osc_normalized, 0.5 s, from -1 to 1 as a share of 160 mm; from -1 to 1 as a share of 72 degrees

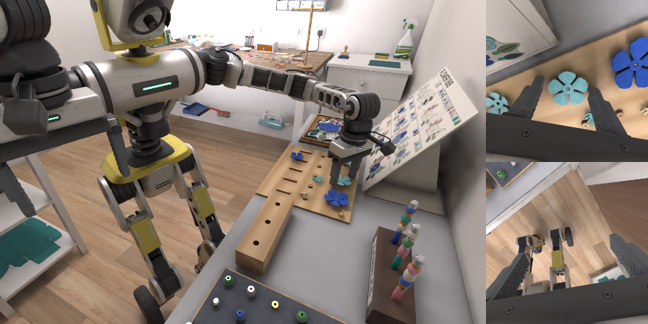R 352 -247 238, 0 0 -100, 0 -100 0, 110. L 487 320 28, 0 0 -100, -27 -96 0, 61. Base. Camera 705 -268 457, -61 57 -56, 68 73 0

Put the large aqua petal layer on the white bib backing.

[0.000, 0.000, 0.000, 0.000, 0.000, 0.000, -1.00, 0.000, 0.000, -0.003, 0.000, 0.000, 0.000, 0.01, 0.000, 0.000, 0.000]
